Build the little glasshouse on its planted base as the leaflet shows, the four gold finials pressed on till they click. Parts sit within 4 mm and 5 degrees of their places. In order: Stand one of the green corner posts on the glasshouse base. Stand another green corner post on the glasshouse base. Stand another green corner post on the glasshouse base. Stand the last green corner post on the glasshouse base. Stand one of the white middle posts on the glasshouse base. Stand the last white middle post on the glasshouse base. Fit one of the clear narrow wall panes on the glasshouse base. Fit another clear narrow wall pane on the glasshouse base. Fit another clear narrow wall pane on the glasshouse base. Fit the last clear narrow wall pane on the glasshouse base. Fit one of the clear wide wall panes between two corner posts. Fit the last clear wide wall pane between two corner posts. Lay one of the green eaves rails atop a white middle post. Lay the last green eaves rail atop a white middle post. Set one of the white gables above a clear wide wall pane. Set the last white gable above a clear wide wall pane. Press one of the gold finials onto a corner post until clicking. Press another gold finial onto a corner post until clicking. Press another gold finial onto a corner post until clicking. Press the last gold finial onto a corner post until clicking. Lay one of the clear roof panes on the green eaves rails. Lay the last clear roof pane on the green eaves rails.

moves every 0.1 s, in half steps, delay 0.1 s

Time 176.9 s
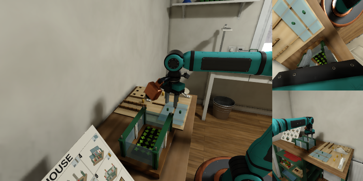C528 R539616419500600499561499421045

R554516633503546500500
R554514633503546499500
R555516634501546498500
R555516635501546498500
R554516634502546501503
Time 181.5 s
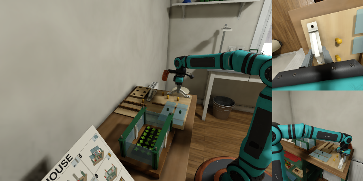C528 R574648508500600500461500408031

R496436486
R488412472
R472404445
R455414417
R443432392500502500500
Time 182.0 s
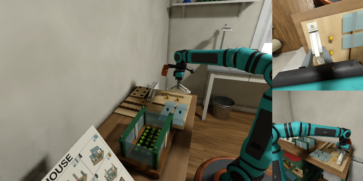C528 R571635503500600500461500408031

R437446379
R435456374
R433460372
R432462370
R432462370
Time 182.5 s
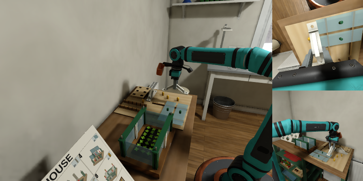C528 R558625479500600500460501408031

R432462370
R433462372
R433462372498502501500
R433462372
R433462372
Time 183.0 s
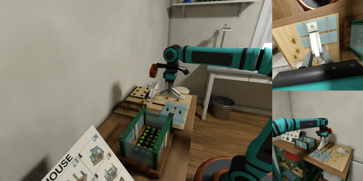C528 R544617453500600501459501409031

R432462373
R432462373
R431462371498502501500
R431462371
R433462370
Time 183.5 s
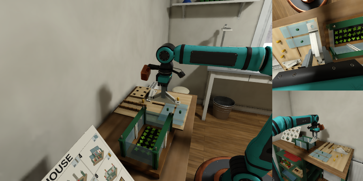C528 R530610427500600500459501409031

R433462372
R433462372
R431462373
R431462373500502500500
R433462373
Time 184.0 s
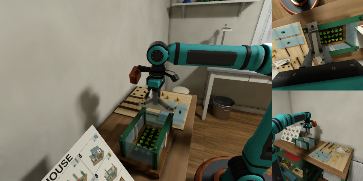C528 R516602402500600500458500409031

R432462373
R432462373
R432466373
R432482375
R437508381498502501500
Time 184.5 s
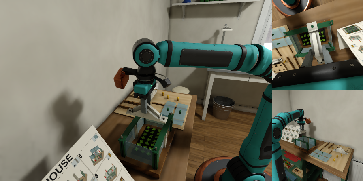C528 R502595376500600501457501409031

R452548408
R469578439
R484582470
R495564489
R501536497
